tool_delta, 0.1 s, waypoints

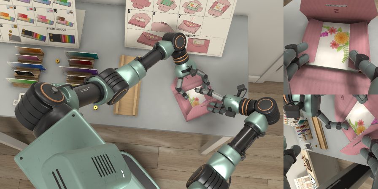R 244 1177 352, -73 59 35, 53 81 -26, 108, tips 0 -63 145, 12 62 147, -12 61 147. L 222 1277 415, 41 67 -62, -87 9 -48, 71, tips 0 41 145, 12 -47 147, -12 -47 146. Base. Camera 1308, 0 95 30, 100 0 0

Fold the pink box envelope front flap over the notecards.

R510503516500501500499t500500500i500499500m500500500 L497503503499500500508t500508500i500499500m500499500 B500500500
